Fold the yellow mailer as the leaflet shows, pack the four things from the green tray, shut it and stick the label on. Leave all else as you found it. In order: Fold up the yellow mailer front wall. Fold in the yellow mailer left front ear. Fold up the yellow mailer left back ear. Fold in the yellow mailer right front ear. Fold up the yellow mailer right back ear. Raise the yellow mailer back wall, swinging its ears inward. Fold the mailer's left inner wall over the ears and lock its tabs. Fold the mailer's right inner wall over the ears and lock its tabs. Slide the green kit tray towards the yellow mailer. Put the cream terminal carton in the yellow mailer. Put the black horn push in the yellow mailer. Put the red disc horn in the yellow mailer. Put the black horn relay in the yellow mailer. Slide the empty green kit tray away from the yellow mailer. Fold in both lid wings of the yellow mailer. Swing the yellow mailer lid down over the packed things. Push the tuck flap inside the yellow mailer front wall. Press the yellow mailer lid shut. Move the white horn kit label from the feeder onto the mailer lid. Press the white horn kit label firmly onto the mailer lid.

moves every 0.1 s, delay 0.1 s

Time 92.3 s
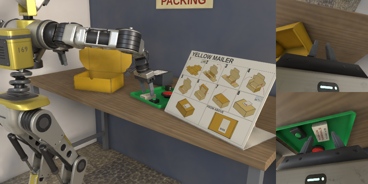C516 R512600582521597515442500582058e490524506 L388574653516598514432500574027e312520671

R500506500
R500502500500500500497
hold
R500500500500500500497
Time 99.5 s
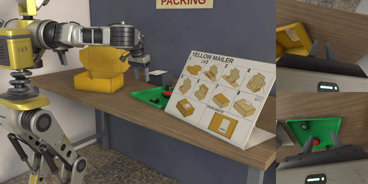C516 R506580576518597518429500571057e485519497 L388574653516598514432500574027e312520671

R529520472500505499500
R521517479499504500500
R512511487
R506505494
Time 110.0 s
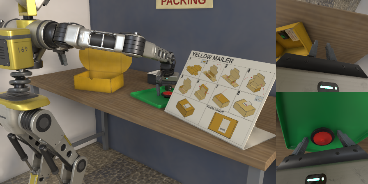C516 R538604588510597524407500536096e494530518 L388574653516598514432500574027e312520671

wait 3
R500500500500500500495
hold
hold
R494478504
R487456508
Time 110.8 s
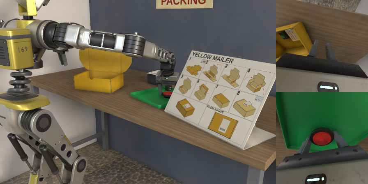C516 R538604588509597524407500536073e494530518 L388574653515598514432500574027e312520671

R482445511
R479450513
R471462519
R461476525
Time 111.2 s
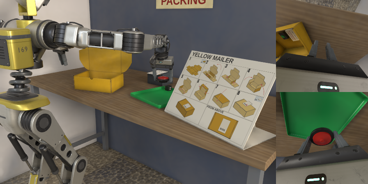C516 R531584592510597524407500536073e493526515 L388574653515598514432500574027e312520671

R455489528
R453497529e505500517
R452501530e505502520
R453501530e505504525
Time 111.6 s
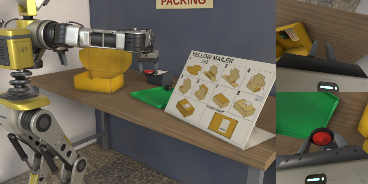C516 R511578605510597524407501537073e495525520 L388574653515598514432500574027e312520671

R453502529e505504528
R453501529
R453500529
R452500529
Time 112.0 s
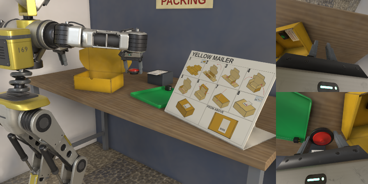C516 R493579617510597524407501537073e497527532 L388574653515598514432500574027e312520671

R452501529
R453501530
R453501529
R454501528e488501547
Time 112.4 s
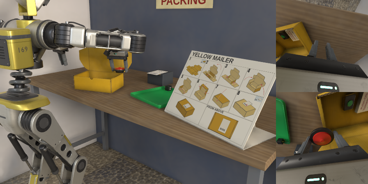C516 R470580631510597524407500537073e496530550 L388574653515598514432500574027e312520671

R462500524
R472499518
R483500510
R491500505
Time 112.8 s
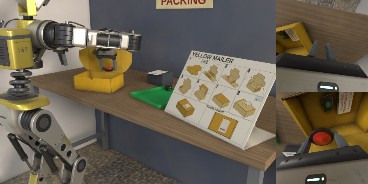C516 R455580641510597524407500537073e491531567 L388574653515598514432500574027e312520671

hold
hold
hold
hold
R500517500
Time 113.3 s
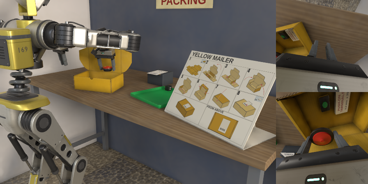C516 R454580641510597524407500536073e491532569 L388574653516598514433500574027e312520671

R500534500
R500542500
R500540500
R499533499
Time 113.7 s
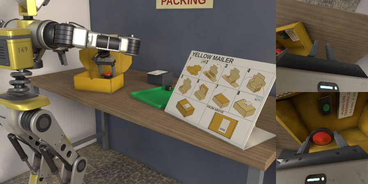C516 R454592641510597524407500537073e490537569 L388574653515598514432500574027e312520671

R500524500
R500515500
R500510500500500500513
hold
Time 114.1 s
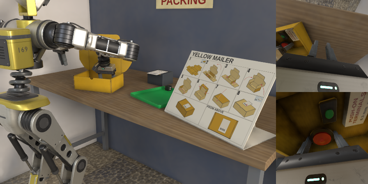C516 R454603641510597524407500536073e488543568 L388574653516598514432500574027e312520671

R500501500
hold
hold
hold
R500486500e502490502
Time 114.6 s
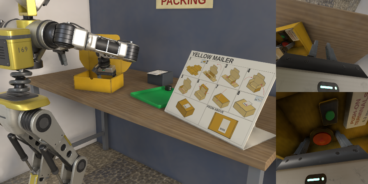C516 R454605641510597524407500536086e488543568 L388574653516598514432500574027e312520671

R500473500
R500467500
R500469499
R502469499500501500500
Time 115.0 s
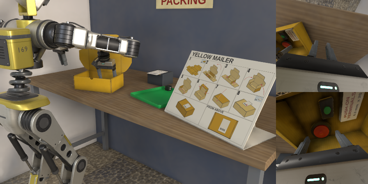C516 R454594641510597524407500536086e489539568 L388574653516598514432500574027e312520671

R504469498500504500500
R511472496500510500500
R518477493500515500496
R524485490500518500500
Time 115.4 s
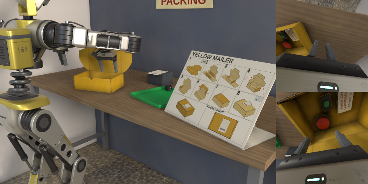C516 R457581640512596523411500546086e491533568 L388574653516598514432500574027e312520671

R528492488500519500493e507492485
R530497487499519500500
R530500487500519500497
R530500487500519500500
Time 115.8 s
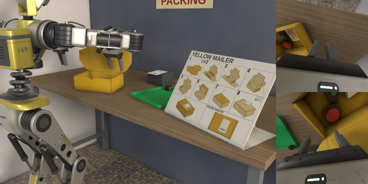C516 R469578635518597519427500569076e494530562 L388574653516598514433500574027e312520671

R531500486500518500497
R530500486500518500500
R530501486500519500496
R530500487500519500500
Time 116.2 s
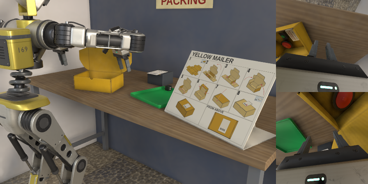C516 R482578628522597514449500586069e496530555 L388574653516598514432500574027e312520671

R530500487500519500497
R530500488500518500500
R531500490500518500497
R532500491500519500500e501495496
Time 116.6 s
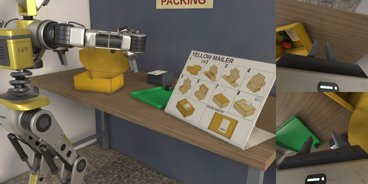C516 R495578623525597507475500597063e496530549 L388574653516598514432500574027e312520671

R531500493499519500497
R531500495500518499500
R531500497500518499497
R532500497500518500500
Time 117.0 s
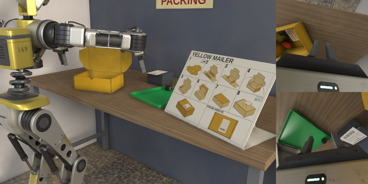C516 R509578620526597500503500600057e497529548 L388574653516598514432500574027e312520671

R531501498500518500497
R531503498500519500500
R531504499500519499497
R531505499500518499500
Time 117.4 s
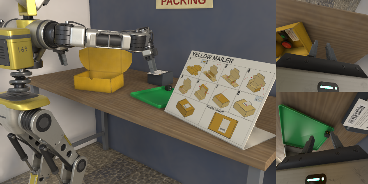C516 R522579619524597492530500595051e496529552 L388574653516598514432500574027e312520671

R530507498500518500500
R529510498500518500500
R528512499500518499500
R524510499500513499500
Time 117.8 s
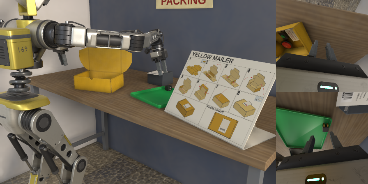C516 R535583618521597486555501584051e494530559 L388574653516598514432500574027e312520671

R518507499500508499500
R511504499
R505502500500501500500
hold
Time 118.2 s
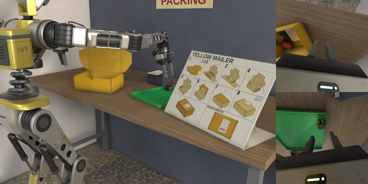C516 R542585618520597483564500577051e492531566 L388574653516598514433500574027e312520671

hold
hold
hold
R500507500500505500500
R499514500500509500500
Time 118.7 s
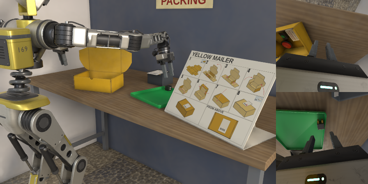C516 R542585618520597483564500577051e492531567 L388574653516598514433500574027e312520671

R498517500500511500500
R498517499500511500500
R499521500
R500525500500502500500
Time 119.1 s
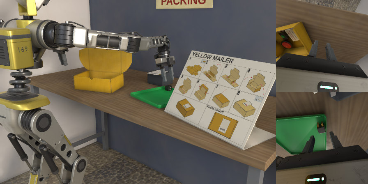C516 R541592618517597480575500567051e490533570 L388574653516598514432500574027e312520671

R500521500
R500514500
hold
R500502500
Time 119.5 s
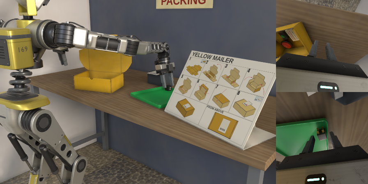C516 R541600618516597480576501565051e488537573 L388574653516598514432500574027e312520671

hold
R500500500500500500471
hold
hold
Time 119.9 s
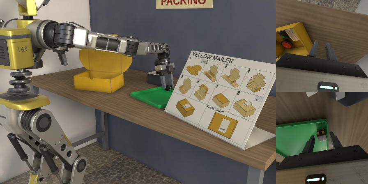C516 R541601618517597480576500565036e488537573 L388574653516598514432500574027e312520671

hold
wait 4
R497490500
R493480499e510489485
R492474499
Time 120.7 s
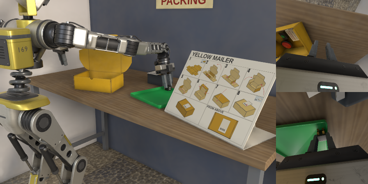C516 R541600618517597480576501565027e488537572 L388574653515598514432500574027e312520671

R492475499500500500500
R491476501
R491476500
R490476500500496500500
